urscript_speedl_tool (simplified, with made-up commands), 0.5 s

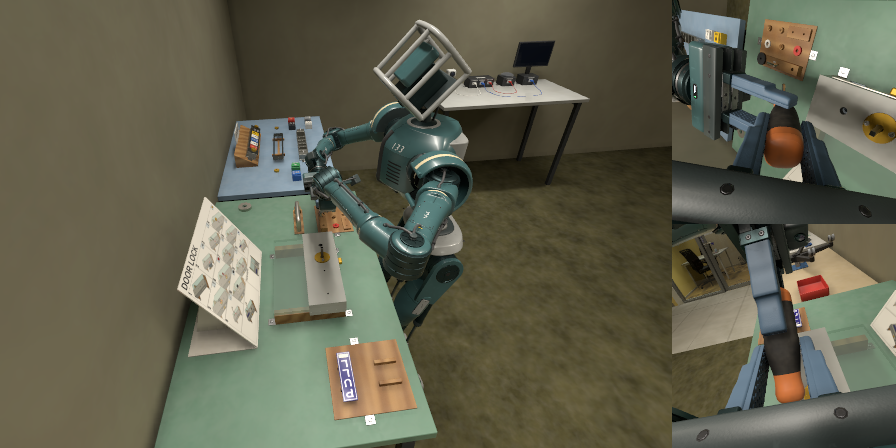R -47 621 971, 16 23 -96, -99 3 -16, 31. L -43 601 947, -7 72 69, 9 70 -71, 29. Base. Camera 887, -1 59 81, 100 1 0

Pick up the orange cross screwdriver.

right: speedl(in_tool([-0.001, 0.000, 0.002, 0.00, 0.00, 0.00]), a=5)
right: rq_move(125)
left: speedl(in_tool([0.000, 0.000, 0.000, 0.00, 0.00, 0.00]), a=5)
left: rq_move(255)
set_base([0.000, 0.000, 0.000])
